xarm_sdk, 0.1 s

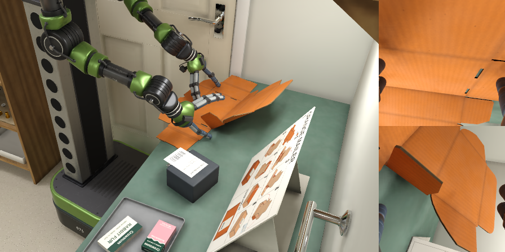R 560 -15 88, 59 74 -31, 2 37 93, 126, tips 0 -76 145, 12 74 147, -12 74 147. L 423 190 33, 56 -12 -82, 11 99 -7, 126, tips 0 75 146, 12 -73 147, -12 -74 147. Base. Camera 1040 -989 908, -40 67 -62, 85 52 2
right.set_servo_cartesian([560.5, -15.0, 87.9, 108.6, 11.7, 145.5])
right.set_gripper_position(850)
right.move_thumb(0.0, -75.6, 145.4)
right.move_index(11.5, 73.7, 146.7)
right.move_middle(-11.5, 73.7, 146.7)
left.set_servo_cartesian([423.4, 189.8, 33.0, -175.2, 34.4, 176.4])
left.set_gripper_position(850)
left.move_thumb(0.0, 74.7, 146.0)
left.move_index(11.5, -73.1, 147.1)
left.move_middle(-11.5, -74.1, 146.5)
base.move(0.0, 0.0, 0.0)

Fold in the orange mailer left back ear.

right.set_servo_cartesian([557.1, -14.2, 79.4, 108.7, 11.7, 145.6])
right.move_thumb(0.0, -74.9, 145.8)
right.move_index(11.5, 73.6, 146.8)
right.move_middle(-11.5, 73.6, 146.8)
left.set_servo_cartesian([401.9, 232.5, 31.8, -176.1, 26.2, 176.5])
left.move_thumb(0.0, 74.9, 146.0)
left.move_index(11.5, -74.0, 146.6)
